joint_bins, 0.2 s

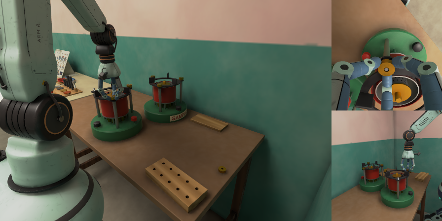R joints -15 -4 127 -4 48 -72, 310 83 220, 0 0 -100, 1 100 0, 21, tips 0 -19 145, 16 8 145, -16 10 145. Torso joints 239. Base. Camera -246 -485 506, 79 44 -43, 48 -88 -2

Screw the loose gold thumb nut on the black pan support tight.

129 128 128 130 128 205 11 128 128 128 128 128 128 128 128 128 128 128 128 128
